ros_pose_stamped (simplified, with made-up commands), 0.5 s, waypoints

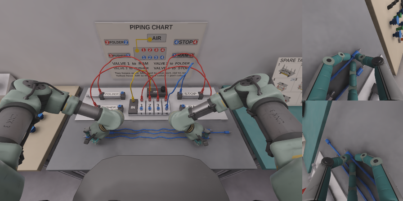R 389 -276 18, 1 -67 -74, 0 74 -67, 15, tips 0 -15 147, 13 7 147, -14 8 146. L 397 320 17, 1 67 -74, 2 74 67, 14, tips 0 16 147, 14 -7 146, -13 -7 146. Base. Head 0 50. Camera 103 0 670, 64 0 -77, 0 -100 0
right_pose: {position: {x: 0.3894, y: -0.2757, z: 0.0179}, orientation: {x: -0.001, y: 0.934, z: -0.358, w: 0.003}}
right_gripper: {position: 0.0149}
right_thumb: {thumb_x: 0.0000, thumb_y: -0.0153, thumb_z: 0.1466}
right_index: {index_x: 0.0134, index_y: 0.0070, index_z: 0.1465}
right_middle: {middle_x: -0.0141, middle_y: 0.0075, middle_z: 0.1462}
left_pose: {position: {x: 0.3970, y: 0.3197, z: 0.0173}, orientation: {x: 0.009, y: 0.934, z: 0.358, w: 0.003}}
left_gripper: {position: 0.0144}
left_thumb: {thumb_x: 0.0000, thumb_y: 0.0156, thumb_z: 0.1467}
left_index: {index_x: 0.0139, index_y: -0.0068, index_z: 0.1461}
left_middle: {middle_x: -0.0130, middle_y: -0.0066, middle_z: 0.1462}
base: {forward: 0.0000, left: 0.0000, turn_left: 0.000}
head: {pan: 0.000, tilt: 0.874}

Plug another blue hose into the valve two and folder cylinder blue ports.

right_pose: {position: {x: 0.3894, y: -0.2761, z: 0.0148}, orientation: {x: -0.001, y: 0.934, z: -0.357, w: 0.003}}
right_gripper: {position: 0.0040}
right_thumb: {thumb_x: 0.0000, thumb_y: -0.0131, thumb_z: 0.1458}
right_index: {index_x: 0.0060, index_y: 0.0034, index_z: 0.1463}
right_middle: {middle_x: -0.0070, middle_y: 0.0039, middle_z: 0.1461}
left_pose: {position: {x: 0.3965, y: 0.3197, z: 0.0143}, orientation: {x: 0.010, y: 0.934, z: 0.358, w: 0.003}}
left_gripper: {position: 0.0040}
left_thumb: {thumb_x: 0.0000, thumb_y: 0.0135, thumb_z: 0.1459}
left_index: {index_x: 0.0067, index_y: -0.0034, index_z: 0.1460}
left_middle: {middle_x: -0.0058, middle_y: -0.0033, middle_z: 0.1461}
